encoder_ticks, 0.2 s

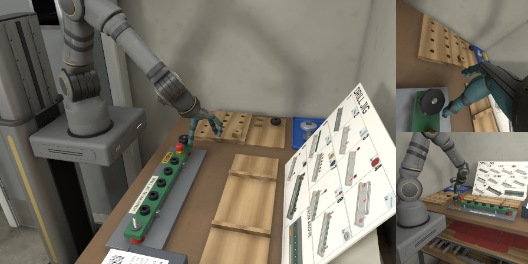R joints 36 17 22 120 49 36 -102, 451 -6 72, 0 0 -100, 67 75 0, 81, tips 13 -10 103, 20 89 104, 6 89 105. Torso joints 519. Base. Camera 666 -793 534, -25 84 -48, 96 26 -4
2455,2242,2294,3419,2601,2461,882,81,13,-10,103,20,89,104,6,89,105,519,0,0,2048

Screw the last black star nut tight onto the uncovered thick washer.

2454,2240,2293,3417,2599,2464,886,81,13,-10,104,20,88,104,6,88,105,519,0,0,2048
